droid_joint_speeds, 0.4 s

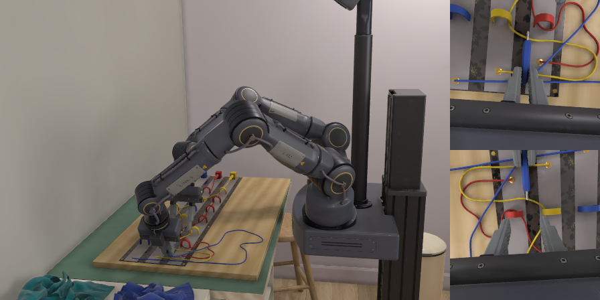R joints -25 72 27 63 -36 51 -32, 500 225 882, 3 34 -94, 100 -2 3, 41. L joints 33 46 11 78 0 62 -117, 509 328 851, -1 -49 -87, -100 3 0, 10. Torso joints 508. Base. Camera 64 1595 1478, 20 -95 -25, -98 -20 -3

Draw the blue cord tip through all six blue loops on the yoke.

[0.23, 0.23, 0.20, -0.50, -0.02, 0.12, -0.44, 0.63, -0.23, 0.51, -0.02, -0.97, -0.04, 0.44, 0.16, 0.99, 0.000, 0.000, 0.000, 0.000]
